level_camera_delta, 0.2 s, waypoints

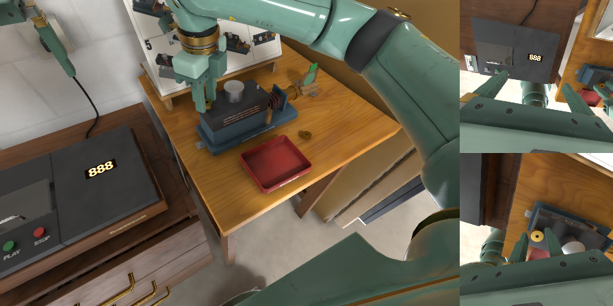R -52 314 367, -1 100 0, 45 0 89, 34. L -301 189 271, 0 100 0, 89 0 45, 110. Base. Camera 454, 0 81 58, 100 0 0

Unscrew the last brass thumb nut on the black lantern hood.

R501501500499556500500 L500500500 B500500500
